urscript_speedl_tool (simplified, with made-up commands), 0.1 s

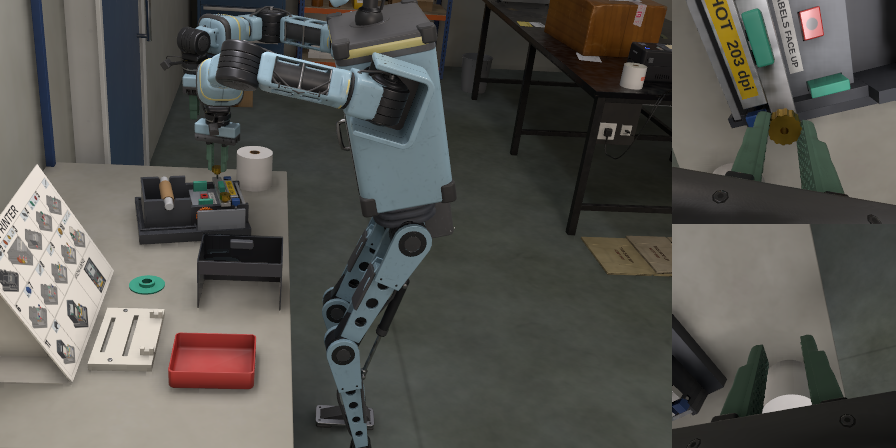R -355 759 2228, 0 100 1, 0 -1 100, 30. L -261 829 2010, 0 100 -1, -98 0 22, 25. Base. Camera 959, 3 44 90, 100 -7 0

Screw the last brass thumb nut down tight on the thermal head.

right: speedl(in_tool([0.000, 0.000, 0.000, 0.00, 0.00, 0.00]), a=5)
right: rq_move(186)
left: speedl(in_tool([-0.007, 0.003, 0.007, 0.02, -0.04, -0.39]), a=5)
left: rq_move(255)
set_base([0.000, 0.000, 0.00])
